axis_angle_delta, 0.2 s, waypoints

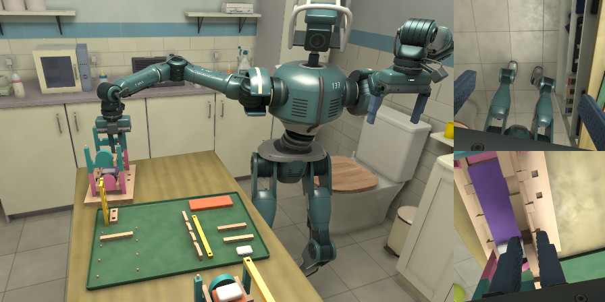R 135 -718 161, 0 1 -100, -9 100 1, 17. L 477 62 405, 0 0 -100, 0 -100 0, 110. Base. Camera 1202 -458 691, -88 11 -45, 11 99 4

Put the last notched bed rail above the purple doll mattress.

right position: 0.0 0.0 2.0; rotation: -0.94 -0.29 -0.18 0.3
left position: -0.1 0.0 0.0
base: 0.0 0.0 0.0
